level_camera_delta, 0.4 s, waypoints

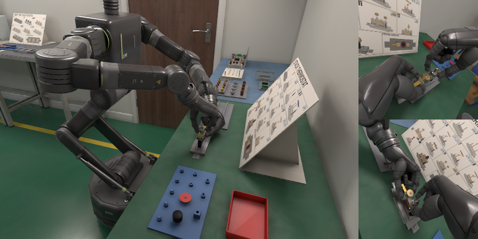R 85 419 668, 0 100 0, 95 0 30, 11, tips 15 28 125, 15 66 126, 7 43 74, -10 40 66, -22 39 59. L 98 457 699, -55 47 -69, -78 0 62, 6, tips 16 -32 124, 16 -61 125, 7 -44 66, -10 -42 58, -22 -41 53. Base. Camera 491, 1 50 87, 100 -1 0

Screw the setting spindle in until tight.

R500501501501471499489t500506500i501493500m500500500r500500500l500500500 L500500500500500500494t500493498i500503499m500500500r500500500l500500500 B500500500
